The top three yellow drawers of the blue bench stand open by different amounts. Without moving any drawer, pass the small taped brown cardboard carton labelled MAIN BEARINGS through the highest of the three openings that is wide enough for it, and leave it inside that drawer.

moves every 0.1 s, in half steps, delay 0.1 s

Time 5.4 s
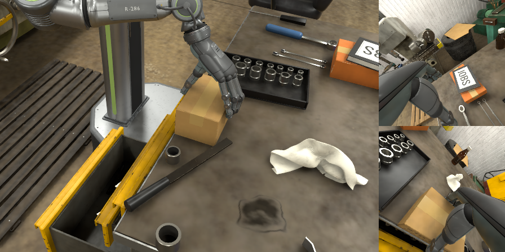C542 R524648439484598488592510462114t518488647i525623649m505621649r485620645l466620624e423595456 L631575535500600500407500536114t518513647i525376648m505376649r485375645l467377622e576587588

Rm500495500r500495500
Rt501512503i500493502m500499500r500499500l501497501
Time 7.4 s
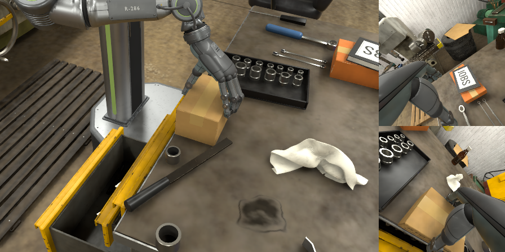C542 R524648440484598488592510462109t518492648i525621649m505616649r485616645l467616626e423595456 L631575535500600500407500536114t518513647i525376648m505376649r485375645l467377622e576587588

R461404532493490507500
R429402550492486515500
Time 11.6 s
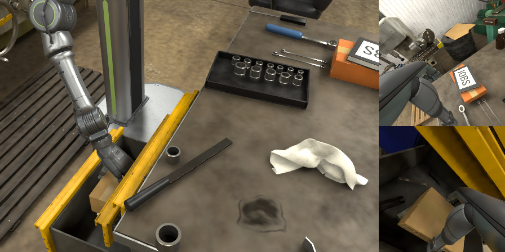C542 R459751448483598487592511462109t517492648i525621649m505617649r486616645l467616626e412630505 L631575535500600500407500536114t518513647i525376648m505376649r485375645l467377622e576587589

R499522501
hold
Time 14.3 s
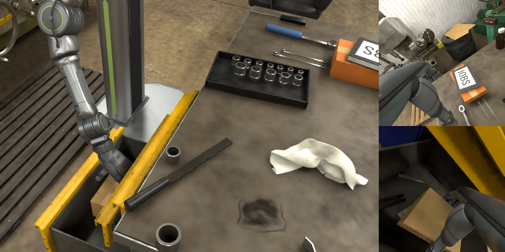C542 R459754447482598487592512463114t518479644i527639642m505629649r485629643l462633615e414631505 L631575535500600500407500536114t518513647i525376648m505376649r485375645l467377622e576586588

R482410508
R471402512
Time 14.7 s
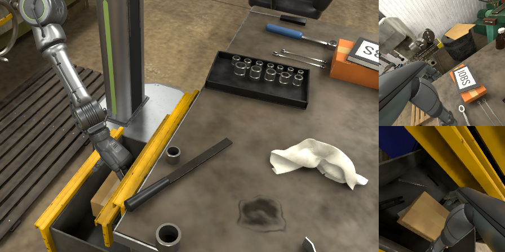C542 R456741448483598487592511463114t518479644i527639642m505629649r485629643l462633615e402624506 L631575535500600500407500536114t518513647i525376648m505376649r485375645l467377622e576586589

R453380523
R459376519
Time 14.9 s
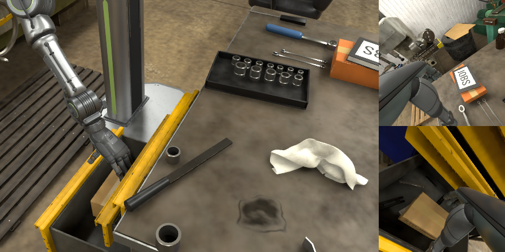C542 R453733449483598487592511462114t518479644i527639642m505629649r485629643l462633615e394618506 L631575535500600500407500536114t518513647i525376648m505376649r485375645l467377622e576586588

R467382516
R475396513
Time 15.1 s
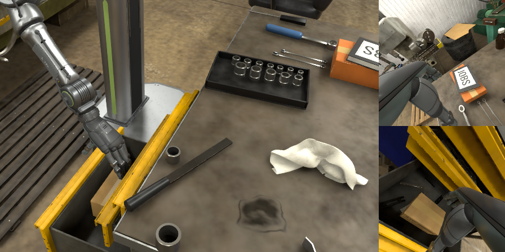C542 R449723451483598486592511462114t518479644i527639642m505629649r485629643l462633615e386610506 L631575535500600500407500536114t518513647i525376648m505376649r485375645l467377622e576586589

R484426509
hold
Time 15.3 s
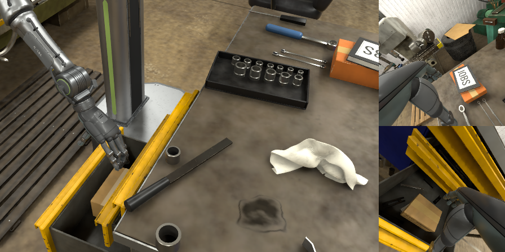C542 R447715452483598487592511462114t518479644i527639642m505629649r485629643l462633615e380603504 L631575535500600500407500536114t518513647i525376648m505376649r485375645l467377622e576586589

hold
hold
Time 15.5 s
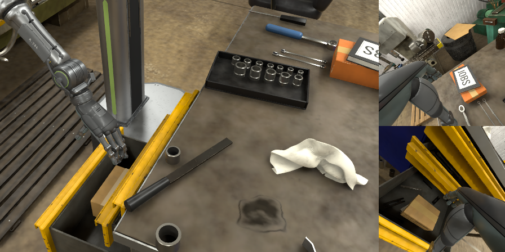C542 R446710452483598487592511462114t518479644i527639642m505629649r485629643l462633615e378599503 L631575535500600500407500536114t518513647i525376648m505376649r485375645l467377622e576586589

hold
hold
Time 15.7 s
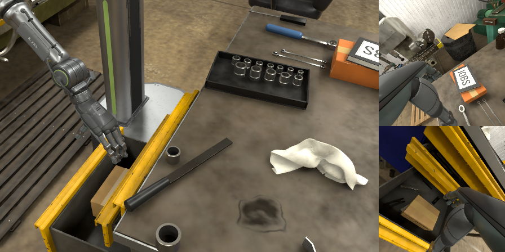C542 R446710452483598487592511462114t518479644i527639642m505629649r485629643l462633615e378598503 L631575535500600500407500536114t518513647i525376648m505376649r485375645l467377622e576586589

hold
hold
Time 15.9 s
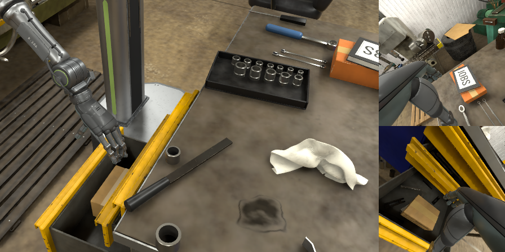C542 R446710452483598487592511462114t518479644i527639642m505629649r485629643l462633615e378598503 L631575535500600500407500536114t518513647i525376648m505376649r485375645l467377622e576586589

hold
hold
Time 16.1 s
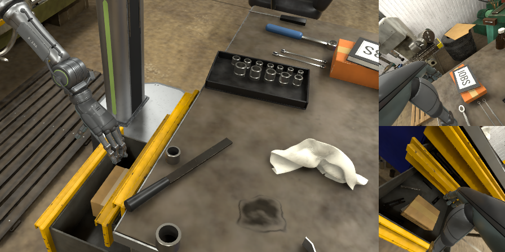C542 R446710452483598487592511462114t518479644i527639642m505629649r485629643l462633615e378598503 L631575535500600500407500536114t518513647i525376648m505376649r485375645l467377622e576586589

hold
hold
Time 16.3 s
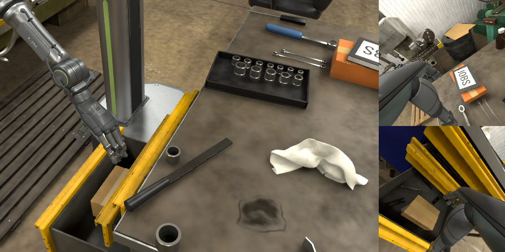C542 R446710452483598487592511462114t518479644i527639642m505629649r485629643l462633615e378598503 L631575535500600500407500536114t518513647i525376648m505376649r485375645l467377622e576586589

done
